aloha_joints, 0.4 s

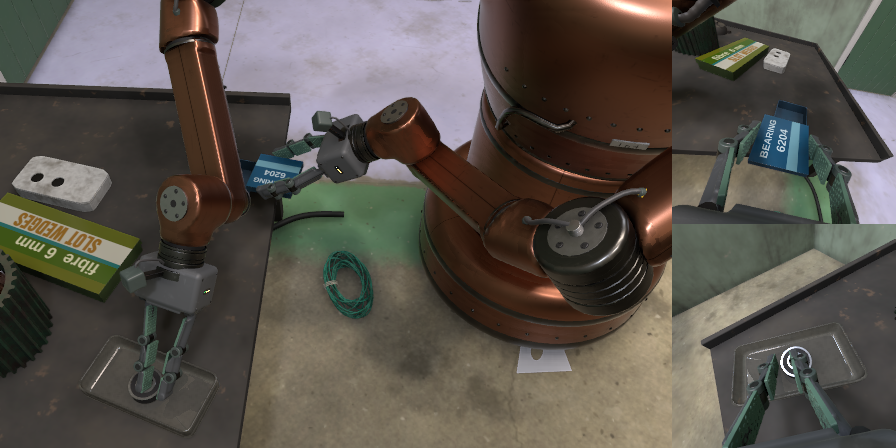R joints 39 79 -51 107 8 -30 -103, 755 -409 34, 68 9 -73, 13 -99 0, 23. L joints 95 -8 -110 90 -2 -49 -90, 355 -446 74, 19 -80 -57, -97 -23 1, 80. Torso joints 9. Camera 951 -13 861, -54 -29 -79, -47 88 0
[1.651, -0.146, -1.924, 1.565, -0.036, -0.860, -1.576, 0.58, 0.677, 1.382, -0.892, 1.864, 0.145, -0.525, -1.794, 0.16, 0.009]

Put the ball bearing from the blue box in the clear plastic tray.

[1.654, -0.148, -1.922, 1.564, -0.034, -0.860, -1.577, 0.56, 0.686, 1.418, -0.894, 1.899, 0.171, -0.535, -1.791, 0.16, 0.009]
